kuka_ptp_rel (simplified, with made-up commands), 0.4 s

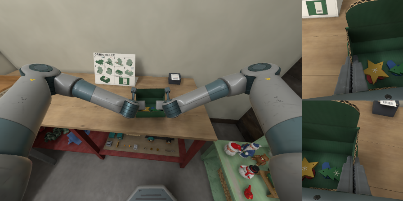R joints 94 27 -116 126 -152 85 116, 643 -95 104, 78 0 -62, -2 -100 -2, 2. L joints 94 26 -116 126 -152 86 115, 641 97 104, 78 2 -62, 3 -100 1, 2. Torso joints 668. Base. Head 0 43. Camera 138 0 598, 73 0 -68, -1 -100 0

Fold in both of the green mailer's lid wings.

R: PTP_REL {A1 -0.60, A2 0.03, A3 -0.28, A4 0.28, A5 -1.74, A6 0.73, A7 0.30}
R: GRIP(0.4)
L: PTP_REL {A1 -0.85, A2 0.03, A3 -0.41, A4 0.47, A5 -2.26, A6 1.11, A7 0.60}
L: GRIP(0.3)
